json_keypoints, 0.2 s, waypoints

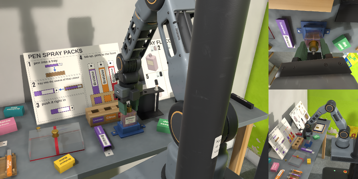R 448 -71 103, 1 0 -100, 3 -100 0, 41. Base. Camera -219 390 586, 72 -53 -44, -59 -81 1
{"arm": {"points": [447.4, -70.9, 223.5, 447.3, -40.9, 103.3, 448.9, -101.9, 103.6]}, "base": [0.0, 0.0, 0.000]}

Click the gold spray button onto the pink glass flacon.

{"arm": {"points": [447.4, -70.9, 230.4, 447.2, -40.9, 110.3, 449.0, -101.8, 110.5]}, "base": [0.1, 0.0, 0.000]}
